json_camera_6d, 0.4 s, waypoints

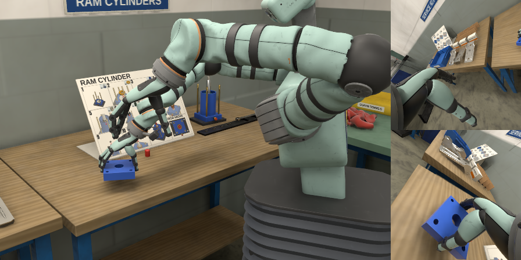R -223 117 1237, -1 94 33, -98 5 -17, 81, tips 13 -5 104, 18 93 100, 3 93 102. L -103 4 799, -1 94 33, 100 0 3, 81, tips 13 10 103, 18 -89 104, 3 -90 105. Base. Camera 576, 1 -94 -33
{"right": {"position": [-0.223, 0.117, 1.237], "rotation": [0.177, 0.326, -0.929, -0.984, 0.048, -0.171], "gripper": 0.081, "thumb": [0.013, -0.005, 0.104], "index": [0.018, 0.093, 0.100], "middle": [0.003, 0.093, 0.102]}, "left": {"position": [-0.103, 0.004, 0.799], "rotation": [-0.023, -0.330, 0.944, 1.000, 0.005, 0.026], "gripper": 0.081, "thumb": [0.013, 0.010, 0.103], "index": [0.018, -0.089, 0.104], "middle": [0.003, -0.090, 0.105]}, "base": [0.000, 0.000, 0.000]}

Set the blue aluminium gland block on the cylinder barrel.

{"right": {"position": [-0.181, -0.002, 1.296], "rotation": [-0.257, 0.318, -0.912, -0.966, -0.097, 0.238], "gripper": 0.070, "thumb": [0.013, 0.021, 0.105], "index": [0.017, 0.075, 0.105], "middle": [0.003, 0.083, 0.103]}, "left": {"position": [-0.103, 0.004, 0.799], "rotation": [-0.023, -0.329, 0.944, 1.000, 0.005, 0.027], "gripper": 0.081, "thumb": [0.013, 0.010, 0.103], "index": [0.018, -0.089, 0.104], "middle": [0.003, -0.090, 0.105]}, "base": [0.000, 0.000, 0.000]}
